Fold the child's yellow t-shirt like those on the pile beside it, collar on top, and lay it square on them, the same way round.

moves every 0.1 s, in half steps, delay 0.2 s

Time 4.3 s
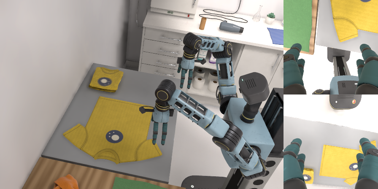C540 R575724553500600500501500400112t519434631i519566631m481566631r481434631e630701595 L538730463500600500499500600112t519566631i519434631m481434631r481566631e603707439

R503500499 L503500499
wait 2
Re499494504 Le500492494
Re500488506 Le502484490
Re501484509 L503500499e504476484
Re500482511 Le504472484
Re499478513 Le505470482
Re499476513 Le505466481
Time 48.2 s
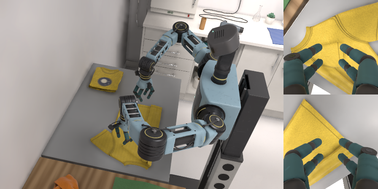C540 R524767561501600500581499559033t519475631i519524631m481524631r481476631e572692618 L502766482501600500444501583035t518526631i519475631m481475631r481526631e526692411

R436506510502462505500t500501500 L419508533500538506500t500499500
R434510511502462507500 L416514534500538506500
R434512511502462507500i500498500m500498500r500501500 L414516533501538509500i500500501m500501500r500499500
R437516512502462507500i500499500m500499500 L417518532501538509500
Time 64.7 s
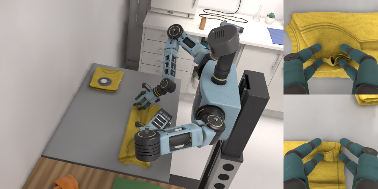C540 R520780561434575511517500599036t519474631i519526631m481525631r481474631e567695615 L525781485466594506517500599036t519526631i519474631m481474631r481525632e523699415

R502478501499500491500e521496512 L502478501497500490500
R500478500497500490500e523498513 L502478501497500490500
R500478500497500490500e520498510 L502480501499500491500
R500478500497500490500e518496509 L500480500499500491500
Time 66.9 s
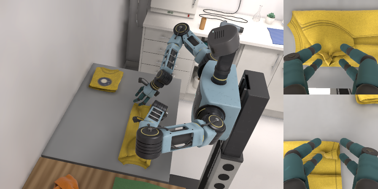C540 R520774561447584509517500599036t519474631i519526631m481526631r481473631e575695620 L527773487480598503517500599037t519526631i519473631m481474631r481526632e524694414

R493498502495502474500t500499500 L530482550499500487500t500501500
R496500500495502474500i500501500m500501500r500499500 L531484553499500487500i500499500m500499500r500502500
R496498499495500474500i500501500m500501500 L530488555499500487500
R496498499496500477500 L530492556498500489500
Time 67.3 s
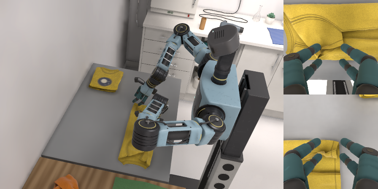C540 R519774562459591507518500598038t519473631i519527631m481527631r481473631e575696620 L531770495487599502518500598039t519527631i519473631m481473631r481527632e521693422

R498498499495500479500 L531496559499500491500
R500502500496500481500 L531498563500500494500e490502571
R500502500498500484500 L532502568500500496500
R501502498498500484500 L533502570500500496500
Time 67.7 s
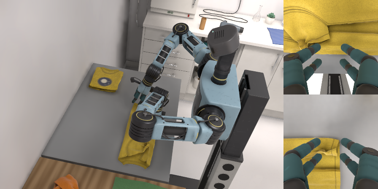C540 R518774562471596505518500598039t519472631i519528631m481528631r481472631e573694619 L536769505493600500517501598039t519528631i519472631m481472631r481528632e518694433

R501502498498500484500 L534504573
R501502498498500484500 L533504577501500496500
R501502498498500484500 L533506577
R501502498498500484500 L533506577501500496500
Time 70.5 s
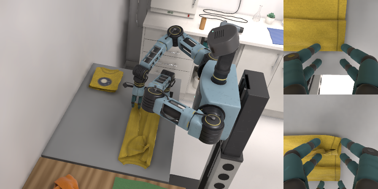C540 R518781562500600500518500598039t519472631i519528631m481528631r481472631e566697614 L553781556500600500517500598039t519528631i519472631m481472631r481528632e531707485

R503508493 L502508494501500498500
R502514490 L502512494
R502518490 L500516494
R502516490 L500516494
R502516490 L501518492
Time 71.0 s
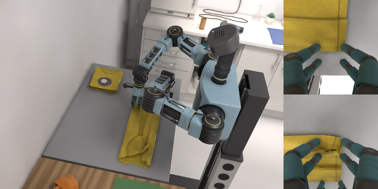C540 R518782561500600500518500598039t519472631i519528631m481528631r481472631e565697614 L553782555500600500517500598039t519528631i519472631m481472631r481528632e531708485

R502514490 L502514494
R503512493 L502512494
R501508496 L501508496
R501506498 L501506496
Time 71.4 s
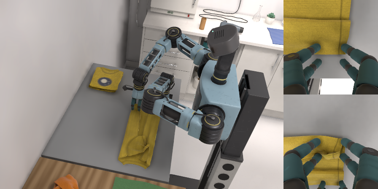C540 R518785560500600500518500598039t519472631i519528631m481528631r481472631e563699613 L553785555501600500517500598039t519528631i519472631m481472631r481528632e530709485

R501506498
R501506498 Li500499500
R501506498
L501504498i500498500
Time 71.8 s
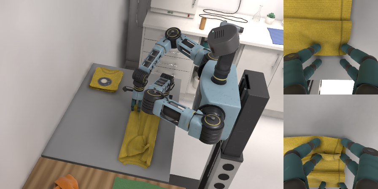C540 R518786559500600500518500598039t519472631i519528631m481528631r481472631e563699613 L553786554500600500517500598039t519528631i519473631m481472631r481528632e531709485

Rt500503500i500495499m500495499r500504500 Lt500497499i500504499m500505499r500494498
R503502499t500508498i500488497m500487497r500512498 Lt500492498i500511498m500512497r500487497
Rt500512497i500480494m500480494r500519495 L501502498t500488497i500518496m500518495r500481495
R502504501t500511497i500483495 Lt500489497i500517495m500517495r500483495
Rt500508498i500489497m500489497 Lt500490498i500515496m500514496r500486496
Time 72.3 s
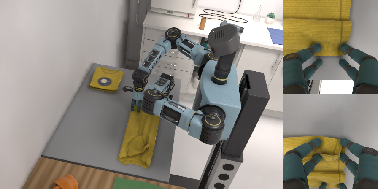C540 R518786559500600499518500598033t519475631i519524630m481524631r481475630e563699613 L553786554500600500517500598034t519526630i519475630m481476630r481524630e531709485

R501502498t500503501i500498501m500497501r500503500 L503502499t500495500i500506499m500505499r500495499
Rt500500502i500503503m500501502r500500502 Lt500498501i500500502m500499502r500501502
Ri500505503m500502502r500499502 L501502496t500500502i500497503m500496503r500504503
R501504498 Lt500501502i500496503m500495503r500504503
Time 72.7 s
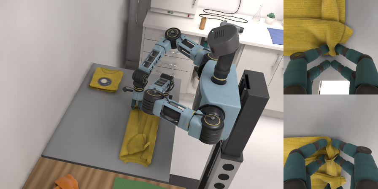C540 R519787560500600500518500598007t519486628i519509626m481512627r481488627e563700613 L553787554500600500517500598006t519514628i519492626m481493626r481507626e531710485

Rm500501501r500498501 Lr500504502
R501504498t500498501i500502501m500501501r500498502 L501504498
Ri500502501m500501501r500497502 Lm500498501r500502501
Rt500497501i500502501m500502501r500496502 Lt500502501i500497501m500498501r500502501
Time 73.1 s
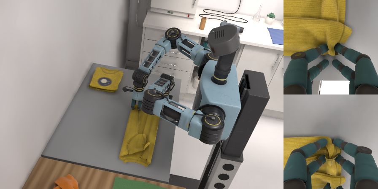C540 R518787559500600500518500598011t519486629i519513629m481514629r481487629e563700613 L553786554500600500517500598009t519514630i519489629m481488629r481512629e531710485

Rt500495501i500504501m500504501r500494502 Lt500505501i500494502m500495501r500505501
Rt500493501i500506501m500506501r500492502 Lt500507501i500491502m500492501r500508501
R501502498t500493501i500507501m500507501r500491502 Lt500508501i500490502m500492501r500508501
Rt500494502m500507501r500490502 L501502496t500507501i500489502
Rt500495502m500506501r500490502 Lt500505501i500488502
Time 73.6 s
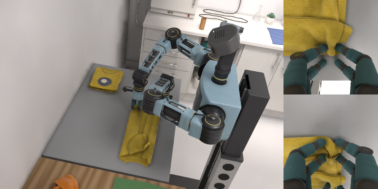C540 R518787560500600500518500598019t519482630i519518630m481517630r481485629e563700613 L553787555500600500517500598015t519518630i519487629m481482630r481517631e531710485

Rt500500501i500496500m500497500r500500501 Lt500501501i500491503m500501500r500499500
Rt500505498i500490497m500490497r500508498 L501504496t500497500i500501501m500505499r500495499
Rt500509497i500484495m500483495r500515496 Lt500491497i500512497m500513496r500487496
R503504499t500509497i500486495m500485495r500514495 L501504498t500486495i500520493m500520492r500479492
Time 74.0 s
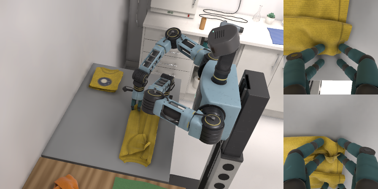C540 R518786559500600500518500598024t519480631i519520631m481521631r481481630e563699613 L553787554500600500518500598025t519522631i519481630m481479631r481521631e531710485

Rt500510497i500486494m500485494r500515494 Lt500483494i500524490m500524490r500476489
R503502499t500505499i500492498m500490497r500511497 Lt500489496i500516493m500515493r500484493
R503502499t500501501i500499501m500494499r500507499 Lt500494499i500508498m500506499r500494499
R503504499t500499502i500502502m500496500r500504500 L501502496t500497500i500504499m500502500r500498500
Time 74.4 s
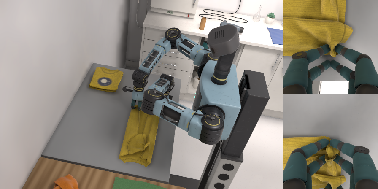C540 R518787559500600500518500598000t519489628i519506626m481510628r481490628e563700613 L553787554500600500517500598003t519512628i519493627m481494626r481505626e531710485

Rt500499501i500503502m500497500r500503500 Lt500499500i500502500m500499501r500501501
Rt500498501i500503502m500498500r500502500 L501504498t500499501i500500501m500498502r500502502
Ri500503502r500501501 Lt500500501i500499502m500497502r500503502
Rt500498501i500503501m500499500r500500501 Lt500501501i500498502m500496502r500504502
Rt500498501i500503501 Li500498501
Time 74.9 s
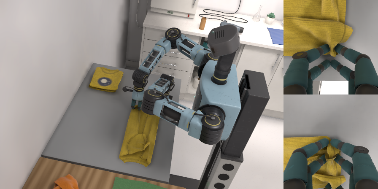C540 R518787559500600500518500598003t519489629i519508629m481512630r481489629e563700613 L553787554500600500517500598005t519513629i519492628m481492628r481507628e531710485

Rt500497501i500504501m500501500r500498501 Lt500502501i500495502m500496501r500504501
R501504498t500498502i500504502m500502501r500496502 Lt500500502i500494503m500496502r500504502
Rt500498502i500503501m500502501 Lt500502501i500495502m500498501r500501501
Rt500497501i500501500r500497501 Lt500498500i500501501m500505499r500495499
Rt500502499i500494498m500494498r500504499 Lt500495498i500507498m500511496r500489496
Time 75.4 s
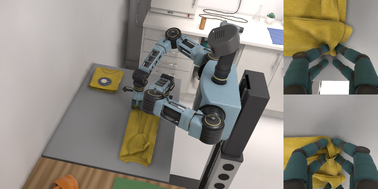C540 R518787559500600500518500598009t519487630i519513631m481513631r481489630e563700613 L553787554500600500517500598006t519513631i519491629m481487630r481512631e531710485

Rt500506497i500487495m500487495r500510496 L499504497t500491496i500512495m500515493r500485493
Rt500511495i500481491m500480491r500517492 Lt500488495i500516493m500516492r500484492
Rt500512494i500480489m500477488r500521489 L501502498t500490496i500514494m500512494r500488494
Rt500510496i500484492m500479490r500519491 Li500513494m500511495
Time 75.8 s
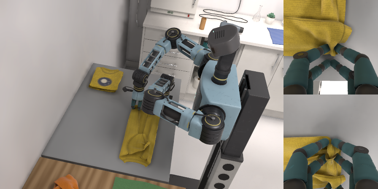C540 R518787559500600500518500598000t519490629i519507629m481511630r481490629e563700613 L553787554500600500517500598003t519512630i519493629m481494628r481506628e531710485

Rt500517492i500475484m500471482r500528483 L501504498t500485493i500521489m500519490r500481489
R503504499t500520489i500470479m500466477r500533478 Lt500480489i500527482m500526483r500474482
Rt500524485i500466473m500462471r500537472 Lt500475485i500534474m500533475r500467474
Ri500465471m500461469r500537471 Lt500473484i500536472m500534473r500466472
Rt500524485i500466472r500537471 Lt500473483i500536471m500534472
Ri500469474m500460469
Rr500537471
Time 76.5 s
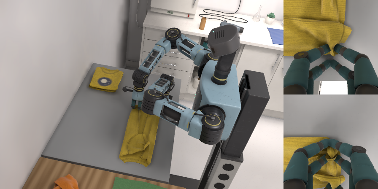C540 R519787559500600500518500598000t519493628i519502627m481510630r481492629e563700613 L553787554500600500517500598001t519511629i519494628m481495628r481504628e531710485

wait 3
R500498496 L500496494
R499490491 L500488489
R498478484 L499476485
R498466478 L498466478
R497456473 L498458471
R497452469 L497452469
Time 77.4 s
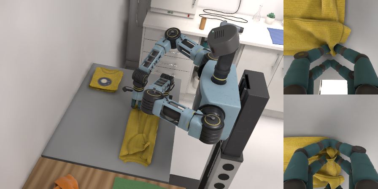C540 R518786559500600500518500598000t519493628i519502627m481510630r481492629e562699612 L553785553500600500517500598001t519511629i519494628m481495628r481504628e530709484

R496450466 L498450467
R495450464 L495452464
R494450461 L495452462
R494452459 L494452459
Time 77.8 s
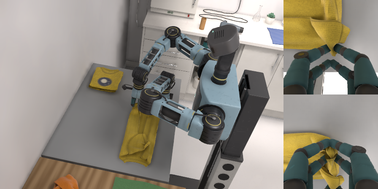C540 R517778554500600500518500598000t519493628i519502627m481510630r481492629e561696611 L552778549500600500517500598001t519511629i519494628m481495628r481504628e527704479

R495454457 L495454457
R495456457 L494454455
R496456455 L494458455500500500500
R494458455 L492458454
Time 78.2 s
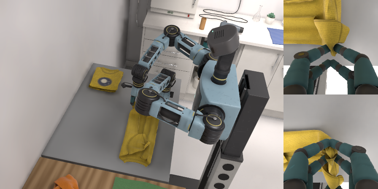C540 R516770548500600500518500598000t519493628i519502627m481510630r481492629e558693608 L551770543500600500517500598001t519511629i519494628m481495628r481504628e523700473

R493458452 L493460452
R493462452e477480465 L493462452
R493464450e478478464 L493464450
R494466448 L493466450
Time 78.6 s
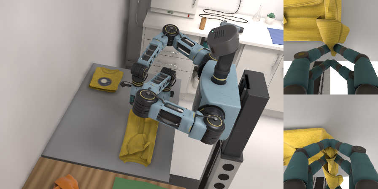C540 R515763541500600500518500598000t519493628i519502627m481510630r481492629e555690603 L550763535500600501517499598001t519511629i519494628m481495628r481504628e521696465

R495466447 L492468448
R495468447 L492470448
R494472448499498502500 L492474448
R493476452 L493476452
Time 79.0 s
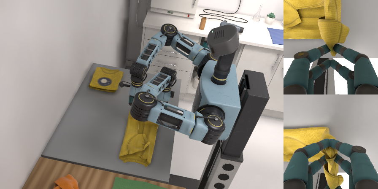C540 R514758533500600500518500598000t519493628i519502627m481510630r481492629e551687597 L548757527500600501517499598001t519511629i519494628m481495628r481504628e519693457

R494480461 L496482460
R496486471 L497486469
R500492483
R501496492
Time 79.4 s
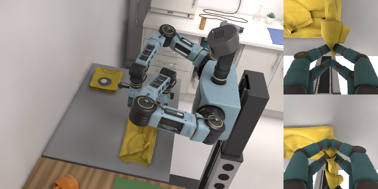C540 R512753525500600500517500599000t519493628i519502627m481510630r481492629e548685591 L547753519500600501517499598001t519511629i519494628m481495628r481504628e518691449

hold
hold
hold
R501500492 L501500492
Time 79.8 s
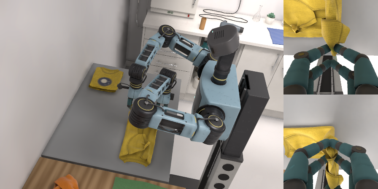C540 R512752523500600500517500599000t519493628i519502627m481510630r481492629e547685589 L547752517500600501518499598001t519511629i519494628m481495628r481504628e518691447

R499502485 L499502485
R497504475 L497504475
R495508468 L495508468
R494510461 L495512462
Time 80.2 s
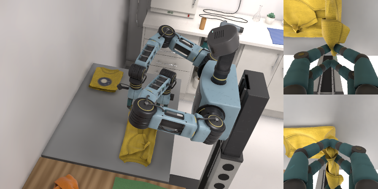C540 R512753521500600500517500599000t519493628i519502627m481510630r481492629e547685588 L546753516500600500517500598001t519511629i519494628m481495628r481504628e518691446

R493514457500502500500 L495514457
R494516455 L494516455497500501500
R493518457 L496518455
R494520459 L494520459
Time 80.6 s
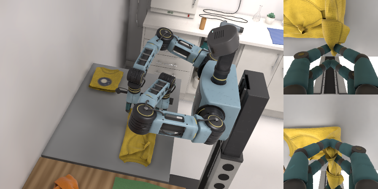C540 R510755515500600500517500598000t519493628i519502627m481510630r481492629e544686583 L545755510500600501517499598001t519511629i519494628m481495628r481504628e518692440

R494522461 L494522461
R495524462r500537471 L495526462
R495528462 L495528462
R497530463 L497530464
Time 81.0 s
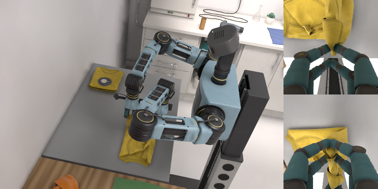C540 R509758508500600500518500598000t519493628i519502627m481510630r481492629e542688577 L544758503500600500518500598001t519511629i519494628m481495628r481504628e518693433

R497534464 L497532464
R496534466 L496534466
R495536468 L496536466
R495536468 L496536466
